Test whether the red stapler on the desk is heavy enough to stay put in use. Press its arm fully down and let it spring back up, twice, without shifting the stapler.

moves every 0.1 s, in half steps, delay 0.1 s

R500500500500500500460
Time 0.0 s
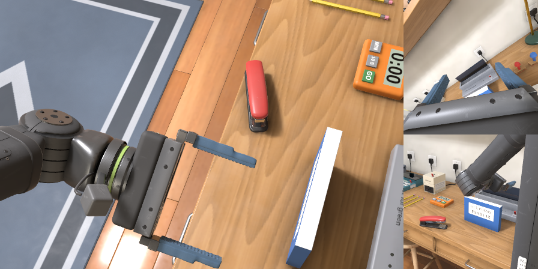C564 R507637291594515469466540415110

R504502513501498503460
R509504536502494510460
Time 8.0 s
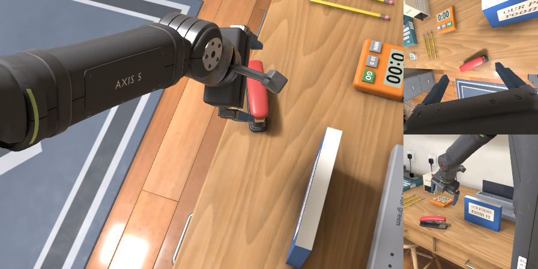C564 R515676359539587531487538409110

hold
hold
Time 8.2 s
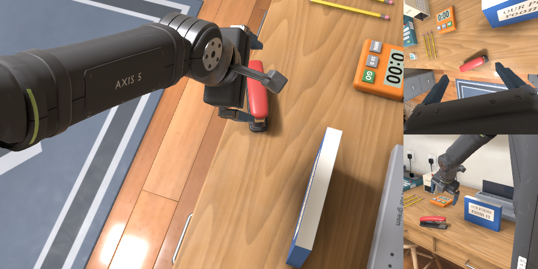C564 R515676359539587531487538409110

done
